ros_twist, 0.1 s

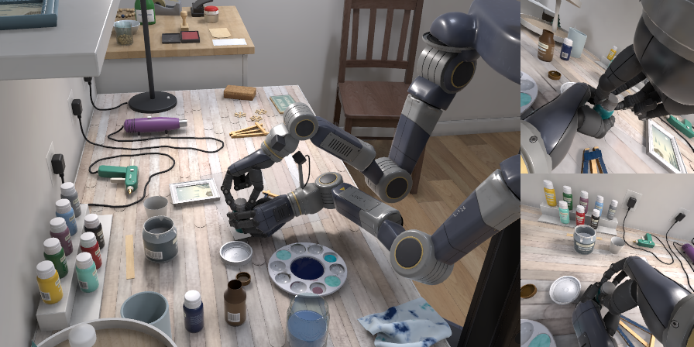R 569 -125 76, 13 31 -94, 92 -39 0, 19, tips 15 30 123, 24 61 124, -2 66 124, -10 41 57, -22 41 52. L 583 -143 34, 76 -50 -41, -58 -81 -9, 1, tips 17 -38 121, 22 -56 123, 6 -52 123, -10 -45 58, -21 -40 54. Camera 693 847 768, -14 -84 -53, -99 16 2

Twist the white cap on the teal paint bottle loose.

right_twist: {linear: {x: -0.004, y: 0.003, z: 0.001}, angular: {x: 0.07, y: -0.03, z: 0.73}}
right_gripper: {position: 0.003}
right_thumb: {thumb_x: 0.000, thumb_y: 0.000, thumb_z: 0.000}
right_index: {index_x: 0.000, index_y: 0.000, index_z: 0.000}
right_middle: {middle_x: 0.004, middle_y: -0.010, middle_z: -0.015}
right_ring: {ring_x: -0.009, ring_y: 0.010, ring_z: -0.008}
right_little: {little_x: -0.005, little_y: 0.012, little_z: -0.013}
left_twist: {linear: {x: 0.000, y: 0.000, z: 0.000}, angular: {x: 0.00, y: 0.00, z: 0.00}}
left_gripper: {position: 0.000}
left_thumb: {thumb_x: 0.000, thumb_y: 0.000, thumb_z: 0.000}
left_index: {index_x: 0.000, index_y: 0.000, index_z: 0.000}
left_middle: {middle_x: 0.000, middle_y: 0.000, middle_z: 0.000}
left_ring: {ring_x: 0.000, ring_y: 0.000, ring_z: 0.000}
left_little: {little_x: 0.000, little_y: 0.000, little_z: 0.000}
